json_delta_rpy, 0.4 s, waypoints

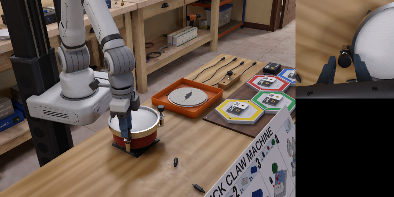R 432 -300 125, 0 0 -100, -16 99 0, 32. Base. Camera 823 -1017 673, -35 80 -48, 93 37 -5

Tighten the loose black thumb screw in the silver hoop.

{"arm": {"position": {"x": -0.2, "y": 0.0, "z": 0.1}, "rotation": {"roll": 0.0, "pitch": 0.0, "yaw": 53.5}}}
